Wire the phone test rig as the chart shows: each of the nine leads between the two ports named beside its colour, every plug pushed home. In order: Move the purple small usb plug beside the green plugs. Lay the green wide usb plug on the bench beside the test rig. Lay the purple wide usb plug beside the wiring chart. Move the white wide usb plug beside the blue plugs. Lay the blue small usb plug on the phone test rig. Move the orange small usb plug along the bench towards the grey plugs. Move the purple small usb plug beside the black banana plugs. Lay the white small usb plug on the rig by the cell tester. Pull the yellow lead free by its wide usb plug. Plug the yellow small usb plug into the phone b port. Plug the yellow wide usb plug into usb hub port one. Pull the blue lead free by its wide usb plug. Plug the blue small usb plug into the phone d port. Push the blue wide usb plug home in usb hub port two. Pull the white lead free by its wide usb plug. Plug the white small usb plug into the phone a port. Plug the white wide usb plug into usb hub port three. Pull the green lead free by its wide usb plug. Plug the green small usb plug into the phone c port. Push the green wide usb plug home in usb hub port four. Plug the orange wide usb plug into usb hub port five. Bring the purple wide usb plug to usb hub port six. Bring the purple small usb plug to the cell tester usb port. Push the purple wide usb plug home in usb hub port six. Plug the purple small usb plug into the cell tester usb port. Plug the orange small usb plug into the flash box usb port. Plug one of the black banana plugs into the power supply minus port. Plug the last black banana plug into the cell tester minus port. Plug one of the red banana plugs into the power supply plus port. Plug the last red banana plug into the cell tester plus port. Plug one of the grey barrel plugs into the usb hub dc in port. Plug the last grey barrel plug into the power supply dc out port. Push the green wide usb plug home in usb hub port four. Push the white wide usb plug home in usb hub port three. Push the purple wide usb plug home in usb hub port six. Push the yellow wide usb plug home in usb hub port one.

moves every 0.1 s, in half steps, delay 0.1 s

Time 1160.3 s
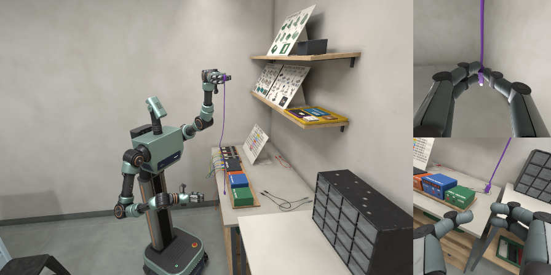C521 R478690512593518533537471412024t500479630i512520631m488520631e356711518 L516527500527501404596500527002t500509645i512490647m488489647e486599586

R500498503503500500500 L488498492500508500500
R500498503 L491496495499506498500
L494498499497504500500
hold
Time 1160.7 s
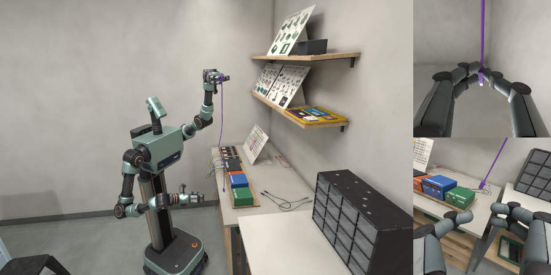C521 R478690511593518533537473411024t500479630i512520631m488520631e356711519 L513526497520500402598499520002t500509645i512490647m488489647e486597587

hold
hold
hold
hold
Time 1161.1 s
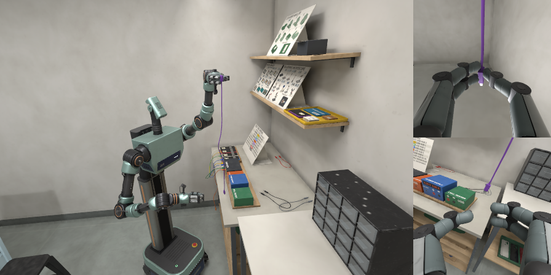C521 R478690511593518533537473411024t500479630i512520631m488520631e356711519 L513526497519500402598500519002t500509645i512490647m488489647e486598586

R499498506 L501500507
hold
L501498507
L499496506500500500500
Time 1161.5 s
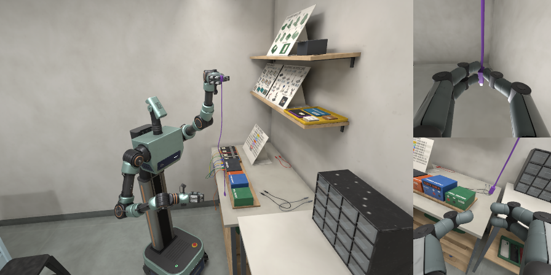C521 R478690512593518533537473411024t500479630i512520631m488520631e356711519 L513527497519500402598500519002t500509645i512490647m488489647e486598586

hold
hold
hold
hold
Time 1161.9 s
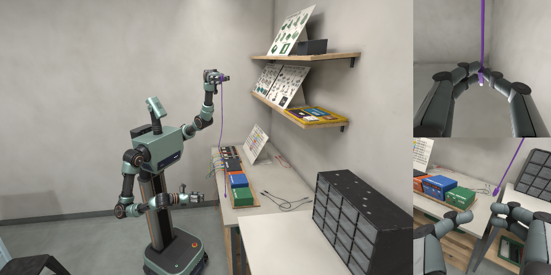C521 R478690512593518533537473411024t500479630i512520631m488520631e356711519 L513526498519500402598500519002t500509645i512490647m488489647e486598586

hold
B498495505
R500496503 B492484515
B486471528
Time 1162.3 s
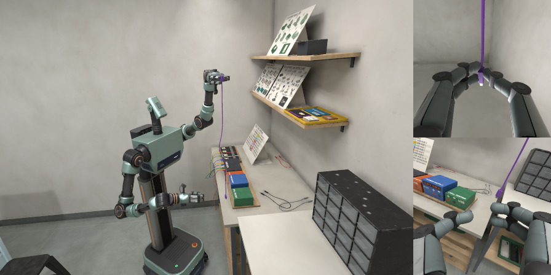C521 R478690512592518534537473411024t500479630i512520631m488520631e356711519 L514527498519500402598500519002t500509645i512490647m488489647e486598587

B480458539
B477449547
B475445551
B475445552
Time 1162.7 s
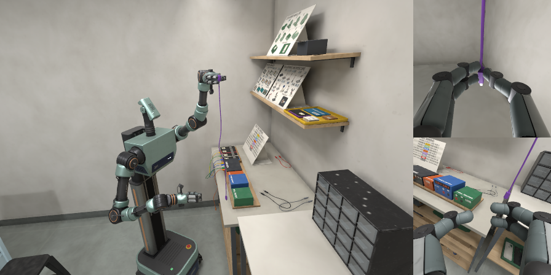C521 R472690513589518543546473416024t500479630i512520631m488520631e350711506 L509526503529500404596500529002t500509645i512490647m488489647e472598587

B478451547
B482460538
B488474525
B494486514
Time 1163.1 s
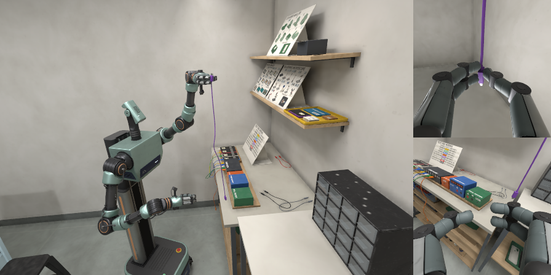C521 R464690511582517555557473422024t500479630i512520631m488520631e345711489 L501526505542500409591499542002t500509645i512490647m488489647e455598586

hold
hold
hold
hold
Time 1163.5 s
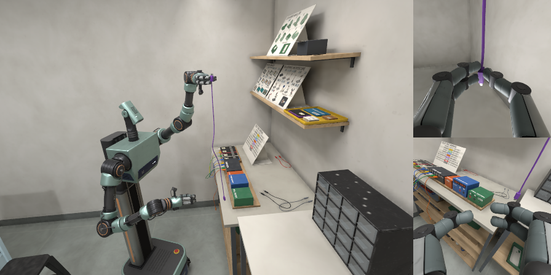C521 R464690511581518556559473424024t500479630i512520631m488520631e345711487 L502527507544500410590500544002t500509645i512490647m488489647e452598585

hold
hold
hold
hold
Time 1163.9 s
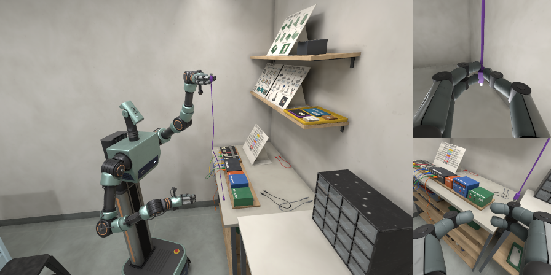C521 R464690511581517556559473424024t500479630i512520631m488520631e344711486 L501526506544500410590500544002t500509645i512490647m488489647e452598585

hold
hold
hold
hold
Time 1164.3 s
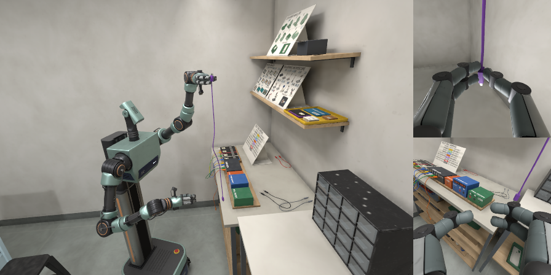C521 R464690511581518556559473424024t500479630i512520631m488520631e344711486 L501527507544500410590500544002t500509645i512490647m488489647e452598585

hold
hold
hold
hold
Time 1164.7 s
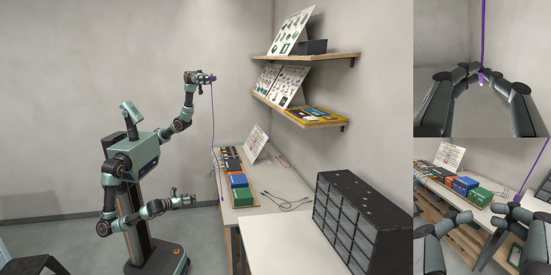C521 R464690511581518556559473424024t500479630i512520631m488520631e344711486 L501526507544500410590500544002t500509645i512490647m488489647e452598585

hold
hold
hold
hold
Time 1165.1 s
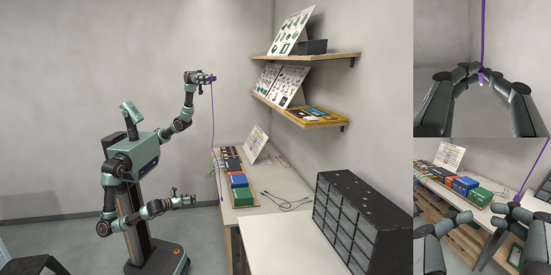C521 R464690511581518556559473424024t500479630i512520631m488520631e344711486 L501526507544500410590500544002t500509645i512490647m488489647e452598585

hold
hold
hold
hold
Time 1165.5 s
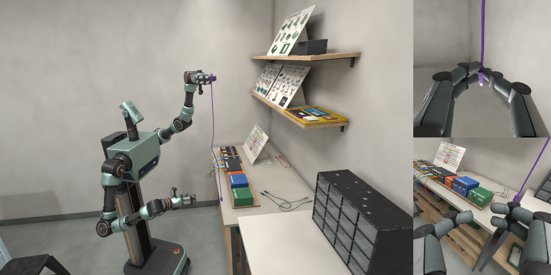C521 R464690511581518556559473424024t500479630i512520631m488520631e344711486 L501526507544500410590500544002t500509645i512490647m488489647e452598585

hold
R523504481508506504500 L497498503
R548512460518512509500 L494496502
R561514452522514511500 L494496499
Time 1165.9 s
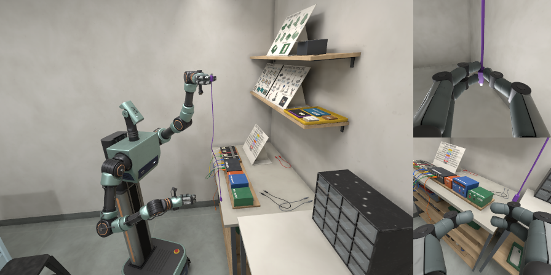C521 R465690510581517556558475423024t500479630i512520631m488520631e345711486 L501526507544500410590500544002t500509645i512490647m488489647e452598585

R560514453525514511500
R557512455523516509500 L496496501500502500500
R550510461520514509500 L491496502
R529504476512508505500
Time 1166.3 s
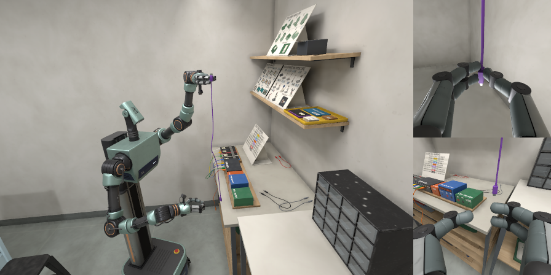C521 R478694499585514550551494414024t500479630i512520631m488520631e355712487 L501526506544500410590500544002t500509645i512490647m488489647e451597585

R509500492505504503500
hold
hold
hold
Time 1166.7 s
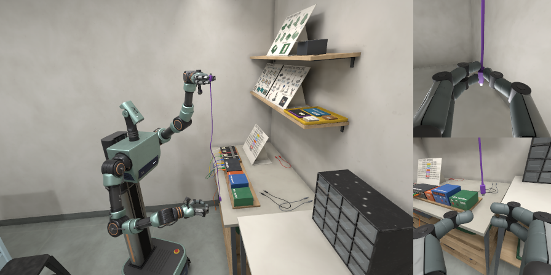C521 R483695496587514548548500412024t500479630i512520631m488520631e359712487 L500526506543500410590500543002t500509645i512490647m488489647e451597585

hold
hold
hold
hold
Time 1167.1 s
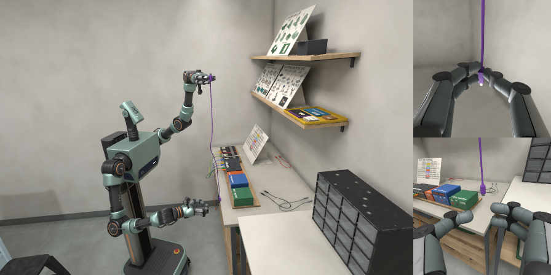C521 R483695496587514547548500412024t500479630i512520631m488520631e359712487 L500526506543500410590500543002t500509645i512490647m488489647e451597585

hold
hold
hold
hold
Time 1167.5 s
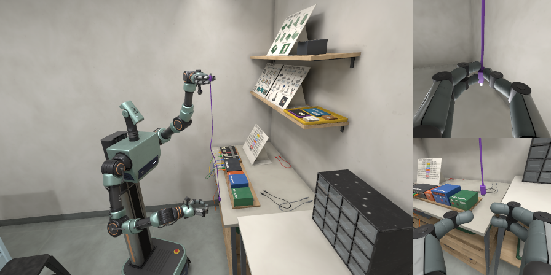C521 R482695496587514547548500412024t500479630i512520631m488520631e359712487 L500526506543500410590500543002t500509645i512490647m488489647e451597585

hold
hold
hold
R530494514503492495500
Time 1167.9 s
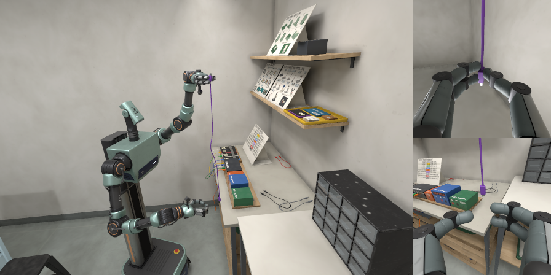C521 R482695496587514547548500412024t500479630i512520631m488520631e359712487 L500526506543500410590500543002t500509645i512490647m488489647e451597585

R559488527507484489500
R571486535507484486500
R564490533507486489500
R547494528503492495500
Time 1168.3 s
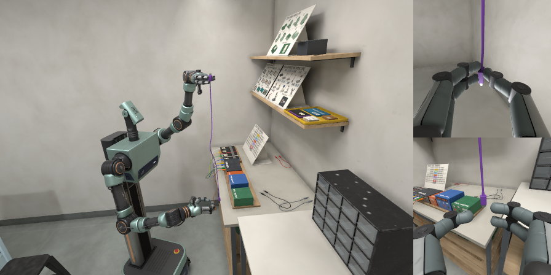C521 R492693500583507555555500417024t500479630i512520631m488520631e371713492 L500526506544500410590500544002t500509645i512490647m488489647e451597585

R532496526
R526498525
R526498522
R516500513500500500500
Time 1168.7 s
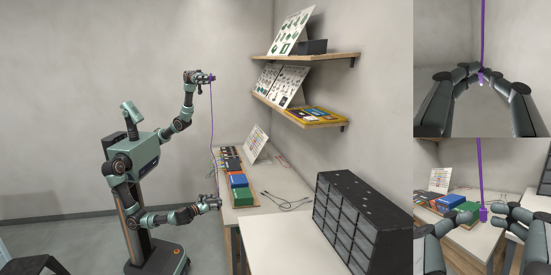C521 R501692506581504558558500419024t500479630i512520631m488520631e381711498 L500526506543500410590500543002t500509645i512490647m488489647e451597585

R505498506
R498498501
hold
hold
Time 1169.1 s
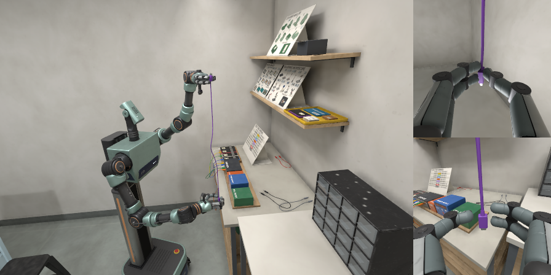C521 R503693507581504558558500419024t500479630i512520631m488520631e383711500 L500526506543500410590500543002t500509645i512490647m488489647e451597585

hold
hold
hold
hold
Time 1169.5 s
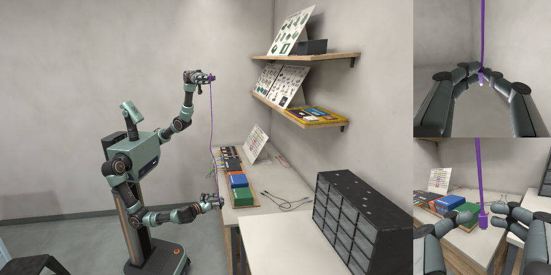C521 R503692507581504558558500419024t500479630i512520631m488520631e383711500 L500526506543500410590500543002t500509645i512490647m488489647e451597585

hold
hold
hold
hold
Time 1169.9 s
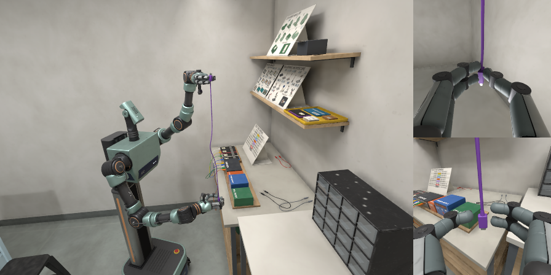C521 R503692507581504558558500419024t500479630i512520631m488520631e383711500 L500526506543500410590500543002t500509645i512490647m488489647e451597585

R494498499498502501500
R493498498497502503500
hold
R496496501
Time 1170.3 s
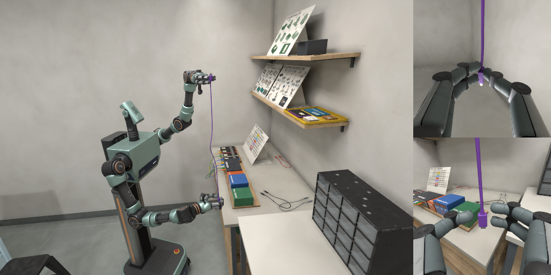C521 R503693507582505557557500418024t500479630i512520631m488520631e383711500 L500526506543500410590500543002t500509645i512490647m488489647e451597585

hold
hold
Rt500505500i500495500m500496500
Rt500506500m500495500
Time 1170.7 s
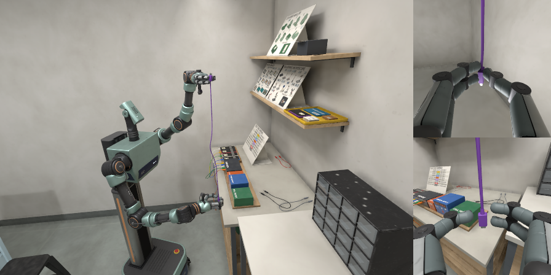C521 R502693507582506557557500418024t500479630i512520631m488520631e383711499 L500526506543500410590500543002t500509645i512490647m488489647e451597585

Ri500495500m500495500
Rt500503500i500495500m500495500
Rt500503500i500495500m500495500
Rt500503500i500495500m500495500
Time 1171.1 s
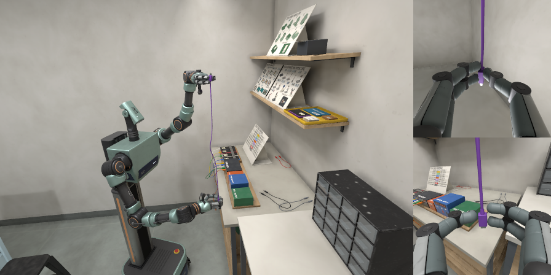C521 R502693507582505557557500418013t500484630i512514631m488514631e383711499 L500526506543500410590500543002t500509645i512490647m488489647e451597585

Rt500504500i500495500m500495500
Rt500499499i500494499m500500499
Rt500502498i500498498m500498498
Rt500505497i500497498m500496498
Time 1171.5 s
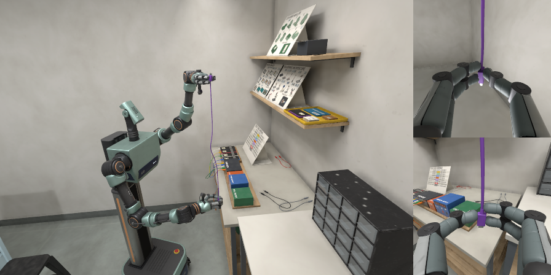C521 R502693507582505557557500418008t500485631i512510632m488511632e383711499 L500526506543500410590500543002t500509645i512490647m488489647e451597585

hold
hold
Rt500504498
hold
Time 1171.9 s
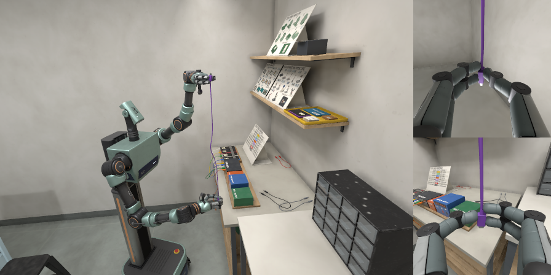C521 R502693507582505557557500418007t500486630i512509631m488511631e383711499 L500526506543500410590500543002t500509645i512490647m488489647e451597585

hold
Rt500505497i500496498m500495498
Rt500509495i500493496m500492496
Rt500512493i500491495m500490495
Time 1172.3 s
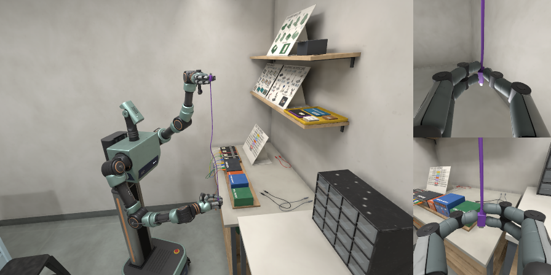C521 R502693507582505557557500418007t500486630i512509631m488511631e383711499 L500526506543500410590500543002t500509645i512490647m488489647e451597585

Ri500491495
Ri500491495m500490494
hold
R500498503499500498500 L501504507502498499500
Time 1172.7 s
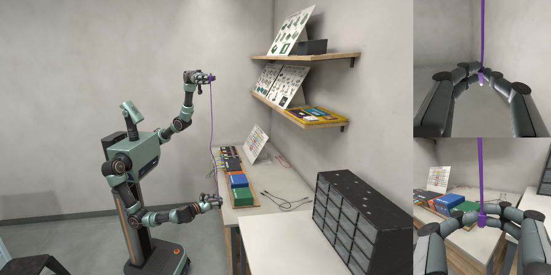C521 R502693507582505557557500418005t500487629i512509630m488511631e383711499 L500526506543500410590500543002t500509645i512490647m488489647e451597585

R498500507493496498500 L512532527510492499500
R496504511486492496500 L525564549520484499500
R496506511482488494500 L537580563523476499500i500512495
R496506511482488494500 L542580564520474499500t500484492i500514494m500514494
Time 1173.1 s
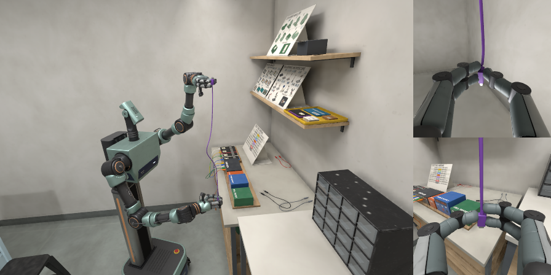C521 R502693507580507559560495420005t500487629i512509630m488511631e383711499 L503533511549506413587496548002t500509645i512490647m488489647e454603584

R493504511482488494500 L544580565518472500500t500482490i500515493m500515493
R493504511482488494500 L542576564517472502500t500481490i500516493m500516493
R493504511484488493500 L541572565517470504500
R493506511484488493500 L542574566515470506500
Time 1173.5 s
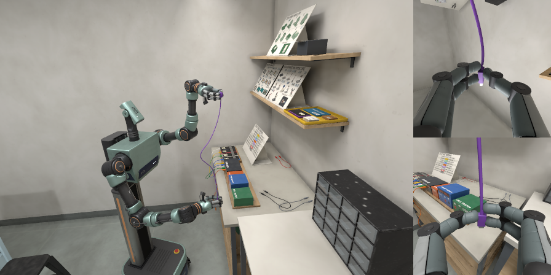C521 R501695510575512565566482427005t500487629i512509630m488511631e385710498 L513550524564517425577489563002t500508645i512490647m488489647e459616583

R493506511484488493500 L542576566514470507500
R495506512482486494500 L542578566514470507500
R493506511484486493500 L539578566515470508500
R493506511482488491500 L535578567513470510500
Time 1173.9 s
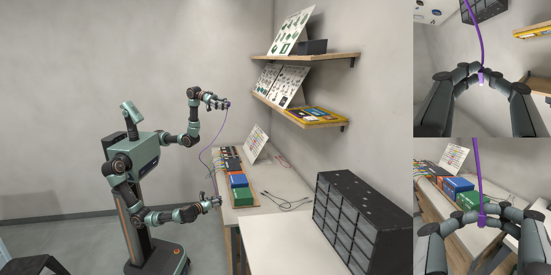C521 R500697512570516570571471436005t500487629i512509630m488511631e387709498 L522566538578526443562484577002t500508645i512490647m488489647e462628582

R492508509484488493500 L532578567512470511500
R493506511484488493500 L529580567512470511500
R493506511484488493500 L527580566513470513500
R493506511482488491500 L524582563513470513500
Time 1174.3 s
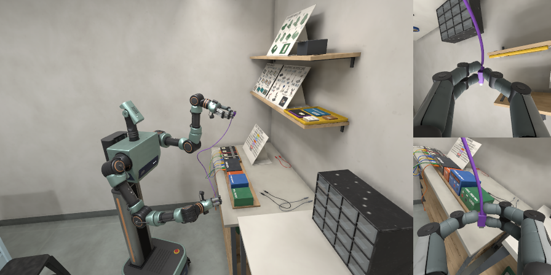C521 R499699514564521574574460447005t500487629i512509630m488511631e389708498 L530584552585537463546481587002t500508645i512490647m488489647e463639583

R492508509484486493500 L521582563512470514500
R492508509484486493500 L517586564512470514500
R494508508485488492500 L514584564513472513500
R495506509485488492500 L511586564514474514500
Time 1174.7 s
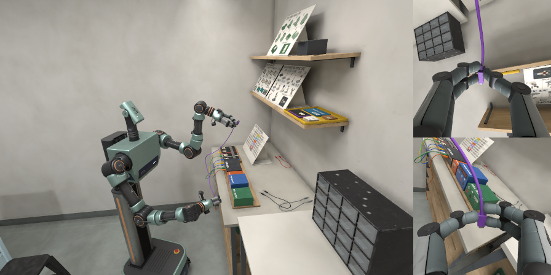C521 R498701516558527577576450459005t500487629i512509630m488511631e392707498 L535602566587547485529477593002t500508645i512490647m488489647e462650584

R493506511484486493500 L507588565514472517500
R493506511484486493500 L506586563514472517500
R494508508485488492500 L502586561516472516500
R494508508485488492500 L499588561517472514500t500484492i500514494m500514494
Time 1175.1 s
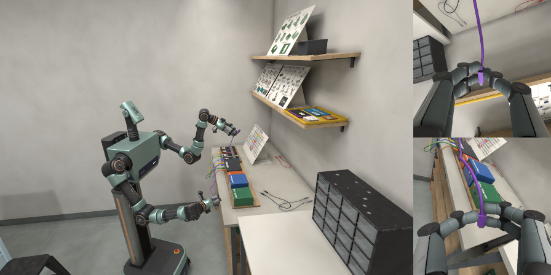C521 R497703517553532579576441473005t500487629i512509630m488511631e394706498 L537621580582557507513470594002t500508645i512490647m488489647e461661586

R494508508485486492500 L493588560517474514500t500486493i500512495m500512495
R494508508484486493500 L492588562518474516500t500484492i500513494m500514494
R494508508484488493500 L489590561520474517500t500485493i500512495m500513495
R495508509485488492500 L486590561520474517500t500486493i500511495m500512495
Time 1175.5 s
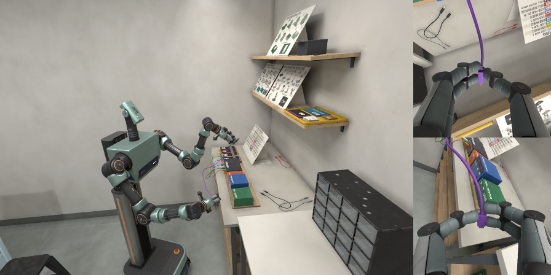C521 R495705519547538580574434487005t500487629i512509630m488511631e396705499 L536640593572563529499459591002t500509645i512490647m488489647e457672589

R495508509485486492500 L483590561521476516500
R495508507484486493500 L479588559523476515500
R495508507484486493500 L476588559524478516500
R495508507484486490500 L473590561527478517500
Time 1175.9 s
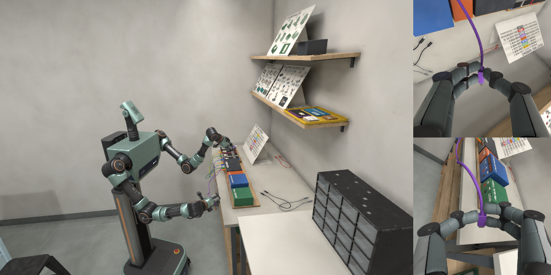C521 R495708520542544579571430502005t500487629i512509630m488511631e398704500 L533660606557564550489445583002t500509645i512490647m488488647e452684593

R495506507485486492500 L472588560528480515500
R494506508485488492500 L469588560528480515500
R495506507484488493500 L465586558530482517500
R495508507484486493500 L463588559530484517500
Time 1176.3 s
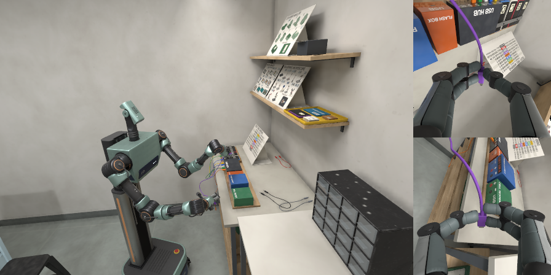C521 R494710522537550578566426516005t500487629i512508630m488511631e400703502 L527679619541558570486428568002t500509645i512490647m488488647e445695599

R497504505485486492500 L462588558531486516500
R497506505485486492500 L461586556533490517500
R498506504484486493500 L456586557533492517500
R497504503484486493500 L455586558533494517500
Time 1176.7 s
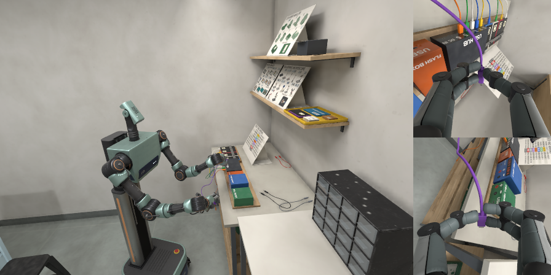C521 R493712523533557575559425531005t500487629i512508630m488511631e402702504 L519697632527544585490413548002t500509645i512490647m488488647e435704607

R497502503485486492500 L454582557533496517500
R497504503485486492500 L452584555533498517500
R497504503485488494500 L458580550528500515500
R497502503485488494500 L465578545524502514500
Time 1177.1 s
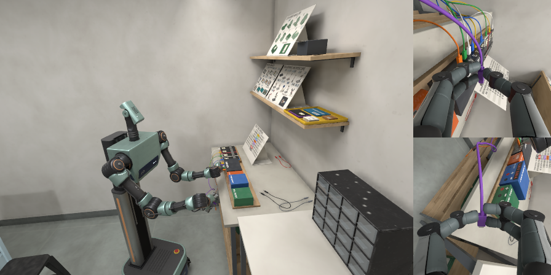C521 R493713523529563572551426545005t500487629i512508630m488511631e405700505 L510715644520525595500403526002t500509645i512490647m488488647e424712616

R497502503484486493500 L488564526514502507500
R498502501486486493500 L508552509
R500500500492492496500 L510530499i500512495
hold
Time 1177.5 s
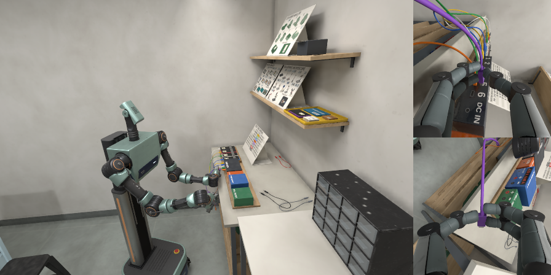C521 R493714524525570567542430557005t500487629i512508630m488511631e407699508 L507729650520515597506401514002t500509645i512490647m488488647e420714620

L499498498498500501500
hold
hold
hold
